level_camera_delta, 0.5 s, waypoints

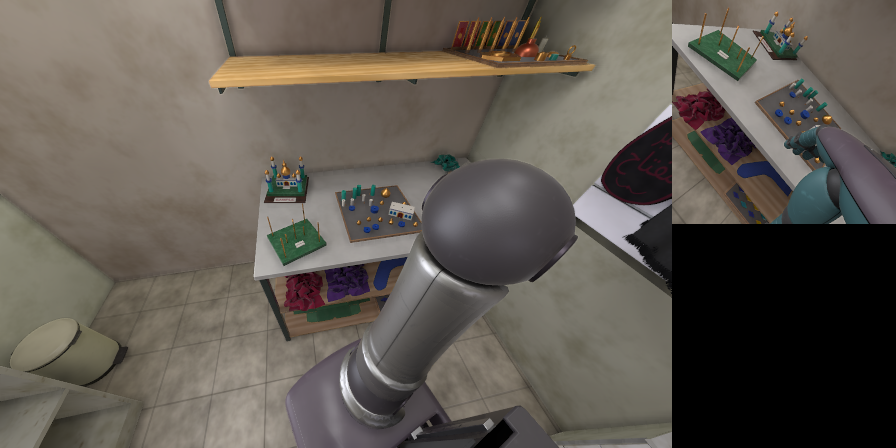R 298 516 403, 0 100 0, -47 0 88, 96, tips 15 -12 123, 21 106 124, 4 106 125, -13 107 122, -28 104 102. Base. Camera 1586, 0 70 71, 100 0 0

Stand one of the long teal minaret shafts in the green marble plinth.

R504502504500500500500 B549387500
